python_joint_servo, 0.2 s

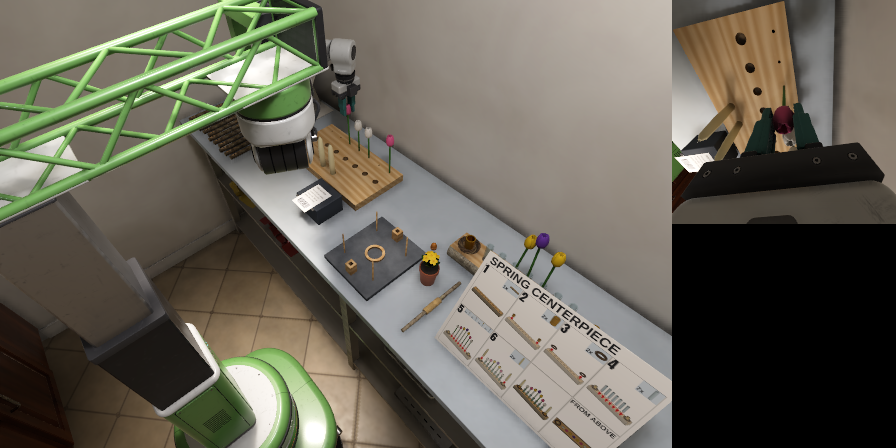R joints -61 76 84 28 -77 -80 122, 829 444 188, 0 0 -100, 100 0 0, 28. Torso joints 603. Base. Camera 51 -592 1057, 35 55 -76, 79 -61 -8
arm.servo_j([-1.056, 1.320, 1.459, 0.493, -1.351, -1.401, 2.131])
arm.gripper.move(0.028)
torso.move(0.603)
base.move(0.000, 0.000, 0.000)

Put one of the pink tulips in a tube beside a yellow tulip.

arm.servo_j([-1.101, 1.359, 1.469, 0.594, -1.366, -1.452, 2.078])
arm.gripper.move(0.025)
